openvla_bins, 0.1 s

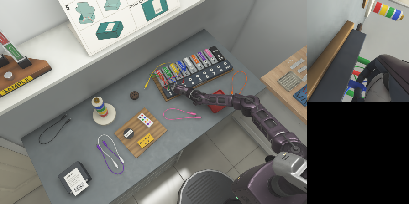R 136 -113 1372, -22 -66 72, -98 14 -17, 0, tips 11 31 89, 15 48 92, 5 38 53, -8 36 47, -19 35 43. Base. Camera 1261, -2 -42 -91

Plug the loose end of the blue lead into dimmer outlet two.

128 127 126 124 129 128 0 128 128 128 128 128 128 128 128 128 128 128 128 128 128 128 128 128 128
